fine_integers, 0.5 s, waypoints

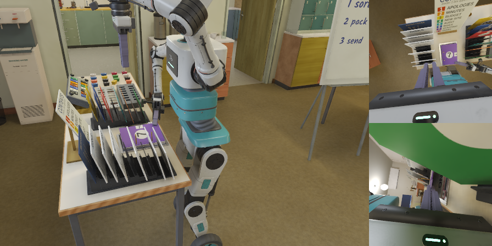R 215 -101 847, 28 94 -19, 2 -20 -98, 1. L 361 146 1267, 0 0 -100, 6 -100 0, 14. Base. Camera 425 1107 1540, -26 -83 -49, -96 29 3
21497,-10078,84734,-17617,1875,-2608,143,36105,14590,126698,-31357,-971,-45,1368,0,0,0

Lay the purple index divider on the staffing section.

21505,-10084,84759,-17608,1875,-2606,1843,36108,14590,126696,-31353,-963,-22,1368,-7,2,-1
